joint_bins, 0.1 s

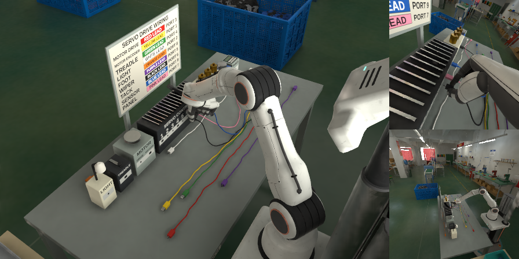R joints 28 33 97 -66 37 104, 646 -398 75, 26 0 -96, -1 -100 0, 2, tips 22 49 176, 24 80 179, 9 64 89, -14 61 80, -31 60 72. Torso joints 516. Base. Camera -9 609 1095, 40 -62 -67, -84 -54 -1

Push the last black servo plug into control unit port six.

128 128 128 128 128 128 0 128 123 130 127 133 130 128 128 128 128 128 128 128 128 128 128 128 128 128
